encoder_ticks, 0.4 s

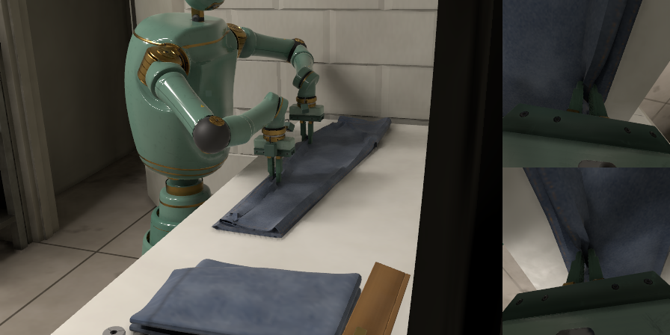R joints 71 39 -83 124 102 -114 30, 374 -133 28, 1 -1 -100, 100 1 1, 9. L joints 73 63 -87 132 96 -99 11, 355 250 26, 1 0 -100, -100 -1 -1, 12. Torso joints 280. Base. Camera 995 -1830 700, -36 87 -33, 93 37 -4
2852,2487,1103,3456,3208,750,2388,9,2877,2766,1054,3550,3142,923,2172,12,280,0,0,2048

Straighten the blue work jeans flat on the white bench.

2850,2492,1090,3485,3204,747,2418,8,2871,2777,1050,3574,3133,922,2187,9,281,0,0,2048
